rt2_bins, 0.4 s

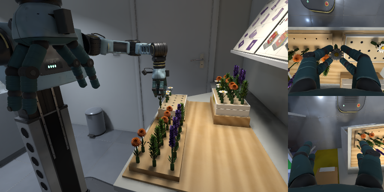R 438 -251 346, 0 0 -100, 0 100 0, 112, tips 19 -66 131, 19 66 131, -19 66 131, -19 -66 131. L 440 277 174, 1 -1 -100, -9 100 -1, 17, tips 19 19 130, 19 -15 130, -19 -16 130, -19 18 130. Base. Camera 685 -422 413, -41 85 -32, 91 42 -6

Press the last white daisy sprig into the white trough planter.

0 128 128 128 128 128 128 0 128 128 128 128 128 128 128 128 128 128 128 128 125 167 127 128 128 128 250 128 128 128 128 128 128 128 128 128 128 128 128 128 128 128
